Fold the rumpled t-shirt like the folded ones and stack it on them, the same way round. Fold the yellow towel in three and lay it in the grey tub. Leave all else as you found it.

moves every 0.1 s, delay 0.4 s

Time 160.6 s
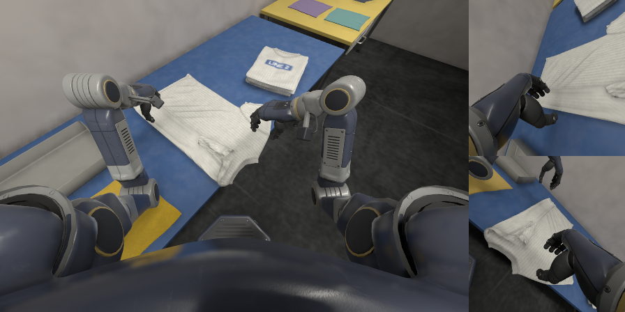C562 R525604325492600504413491549050t514514624i521579625m504579625r487580621l473581610e574619276 L431601344487599511492510401050t515486624i521421625m504421625r487420622l472419610e430619275 E500562

hold
L500500499
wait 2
R500498499 L500498499
R500492499e501492501 L500492499e499492500
R501484499e500484500 L500484499e499484499
R501479499e500479500 L500479498e500479500
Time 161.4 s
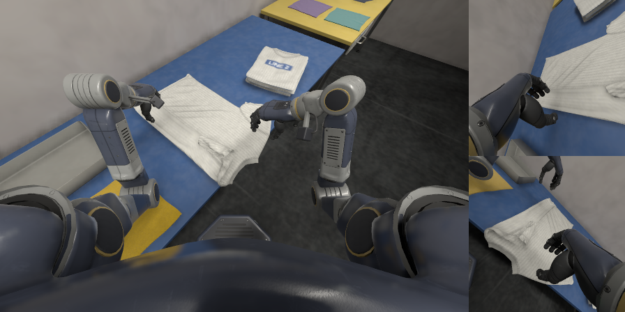C562 R525604325492600504413491549050t514514624i521579625m504579625r487580621l473581610e574619276 L431602344487599511492510401050t515486624i521421625m504421625r487420622l472419610e430619275 E500562

R500480498e500480499 L500479498e501480499
R500485499e500484499 L500484499e500485499
R500493499
hold
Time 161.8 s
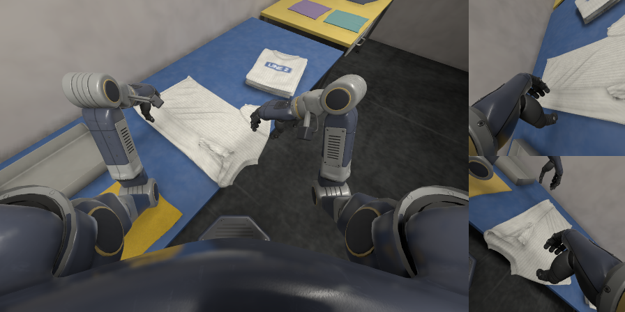C562 R525604325492600504413491549050t514514624i521579625m504579625r487580621l473581610e574619276 L431601344487599511492510401050t515486624i521421625m504421625r487420622l472419610e429619275 E500562

hold
hold
hold
B500499502
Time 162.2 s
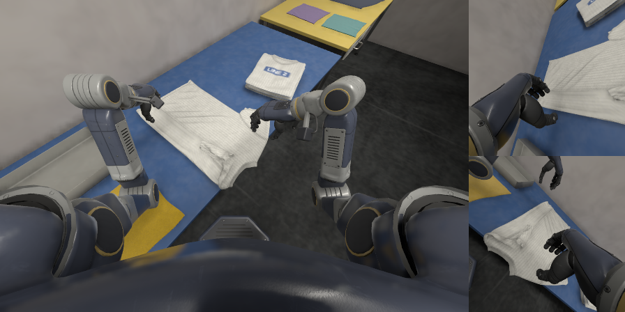C562 R525604324492600504413491549050t514514624i521579625m504579625r487580621l473581610e574619276 L431602344487599511492510401050t515486624i521421625m504421625r487420622l472419610e429619275 E500562

B500496506
B500491512
B501486518
B501481524
B501477530
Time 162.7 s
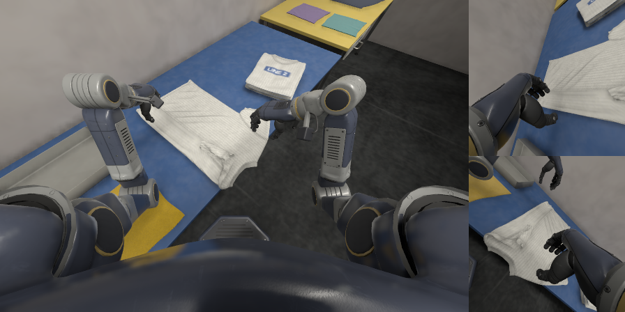C562 R525604324492600504413491549050t514514624i521579625m504579625r487580621l473581610e574619276 L431602344487599511492510401050t515486624i521421625m504421625r487420622l472419610e430619275 E500562

B501473536
B502469542
B502465547
B503461552
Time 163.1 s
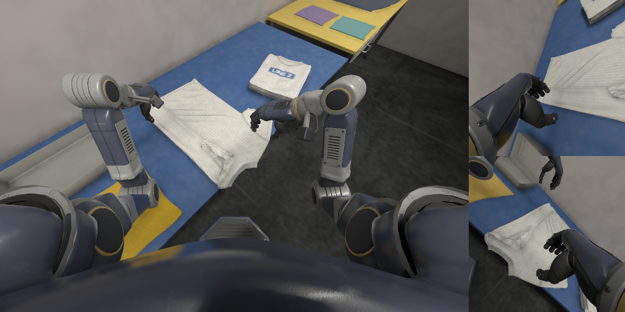C562 R525604324492600504413491549050t514514624i521579625m504579625r487580621l473581610e574619276 L431602344487599511492510401050t515486624i521421625m504421625r487420622l472419610e430619275 E500562

B503457557
B504454562
B504451565
B504449569
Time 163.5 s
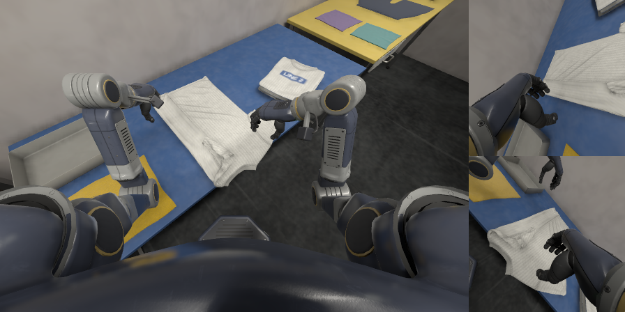C562 R525604325492600504413491549050t514514624i521579625m504579625r487580621l473581610e576619278 L431602344487599511492510401050t515486624i521421625m504421625r487420622l472419610e431619273 E500562

B505446572
B505444575
B505442578
B506441580
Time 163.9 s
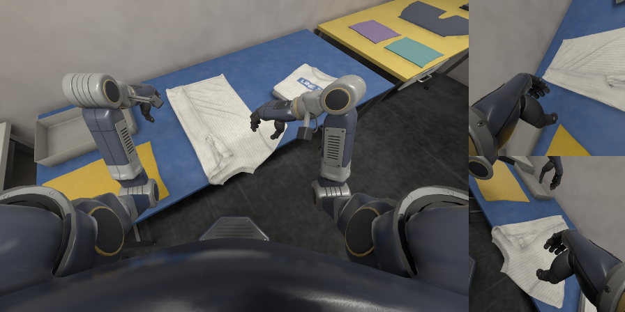C562 R525604325492600504413491549050t514514624i521579625m504579625r487580621l473581610e576619278 L431602344487599511492510401050t515486624i521421625m504421625r487420622l472419610e431619273 E500562

B506439581
B506439582
B506439582
B506438582
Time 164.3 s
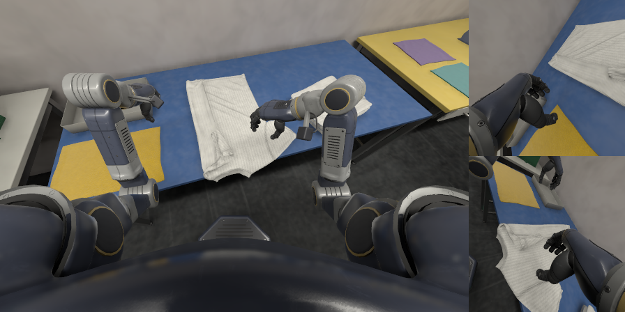C562 R525604325492600504413491549050t514514624i521579625m504579625r487580621l473581610e574619276 L431601344487599511492510401050t515486624i521421625m504421625r487420622l472419610e429619275 E500562

B506438582
B506440582
B506441580
B506442578
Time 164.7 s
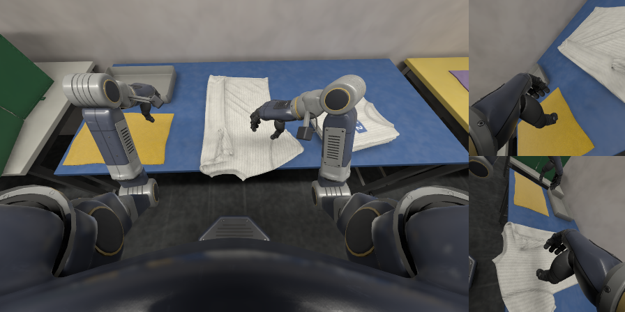C562 R525604325492600504413491549050t514514624i521579625m504579625r487580621l473581610e576619279 L431601344487599511492510401050t515486624i521421625m504421625r487420622l472419610e431619273 E500562

B505443576
B505445573
B504448570
B504451566
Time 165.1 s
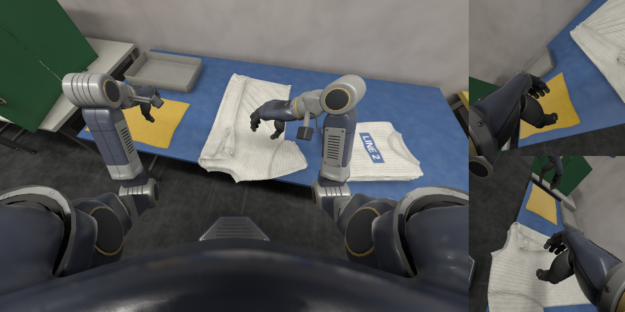C562 R525604325492600504413491549050t514514624i521579625m504579625r487580621l473581610e574619276 L431601344487599511492510401050t515486624i521421625m504421625r487420622l472419610e429619275 E500562

B504454562
B504457558
B503460553
B502464548
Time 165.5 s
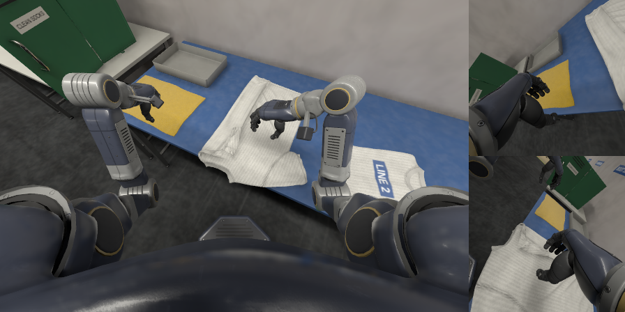C562 R525604325492600504413491549050t514514624i521579625m504579625r487580621l473581610e575619278 L431601344487598511492510401050t515486624i521421625m504421625r487420622l472419610e430619273 E500562

B502468543
R499499499 B501472538
B501476532
B501481526
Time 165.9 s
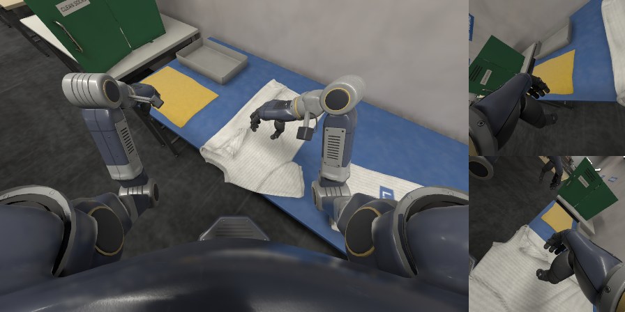C562 R525604325492600504413491549050t514514624i521579625m504579625r487580621l473581610e575619277 L431601344487599511492510401050t515486624i521421625m504421625r487420622l472419610e430619273 E500562

B501485520
B500490513
B500494507
hold
